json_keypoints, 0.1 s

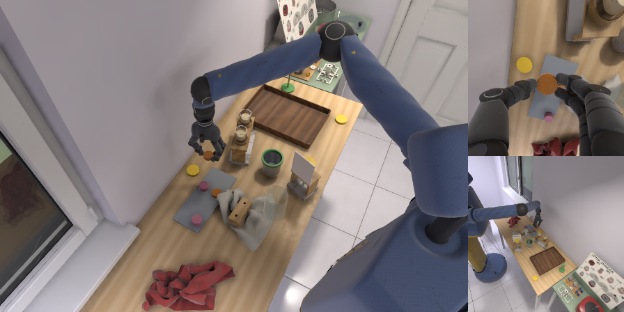R 826 69 162, 0 1 -100, -78 -63 -1, 33, tips 0 -28 176, 15 27 178, -15 28 178. Base. Camera 27 481 1294, 51 -34 -79, -56 -83 0
{"arm": {"points": [826.1, 67.2, 282.3, 846.7, 85.4, 162.5, 805.7, 52.3, 162.1], "thumb": [0.0, -27.7, 176.1], "index": [15.2, 27.1, 178.0], "middle": [-15.2, 27.7, 178.0]}, "base": [0.0, 0.0, 0.000]}

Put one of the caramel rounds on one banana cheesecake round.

{"arm": {"points": [828.6, 18.8, 308.6, 842.7, 31.6, 188.6, 813.6, 7.4, 188.6], "thumb": [0.0, -21.3, 174.9], "index": [15.2, 21.6, 176.8], "middle": [-15.2, 22.7, 176.7]}, "base": [0.0, -0.1, 0.000]}
